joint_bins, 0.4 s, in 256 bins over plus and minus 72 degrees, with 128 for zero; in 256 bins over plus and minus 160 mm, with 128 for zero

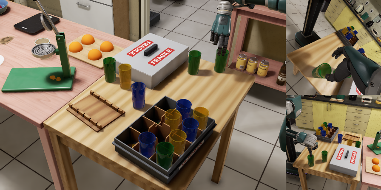R joints 98 77 -106 70 129 -98 -113, 425 -463 129, 0 2 -100, -26 96 1, 66, tips 15 6 124, 24 87 125, 6 87 125, -10 40 66, -22 39 60. Torso joints 634. Camera 130 726 832, 39 -67 -63, -87 -50 0

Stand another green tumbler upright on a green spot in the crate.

137 124 113 119 131 124 115 174 128 128 128 128 128 128 128 128 128 128 128 128 128 128 128 126
